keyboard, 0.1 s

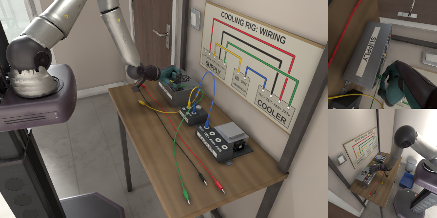R 81 558 964, 85 50 -18, 21 0 98, 0, tips 17 38 106, 20 50 107, 7 44 69, -10 41 61, -22 40 55. Base. Camera 660, 0 58 81, 100 0 0

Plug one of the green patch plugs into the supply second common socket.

> r1
